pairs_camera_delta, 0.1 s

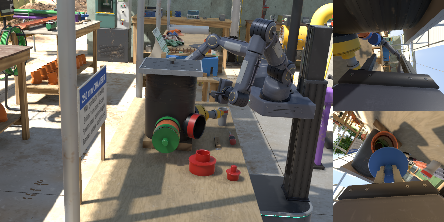R 71 -129 2376, 3 51 -86, 71 60 38, 23. L 233 -121 1958, -40 -29 87, 20 -95 -23, 69. Base. Camera 1420, 4 -95 -30

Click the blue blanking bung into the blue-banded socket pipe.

R: position x=-22 y=+41 z=-13 rotation rx=-9.7 ry=+4.4 rz=-0.4 grip=-23 | L: position x=+0 y=+0 z=+0 | base forward=+0 left=+0 turn_left=+0.0
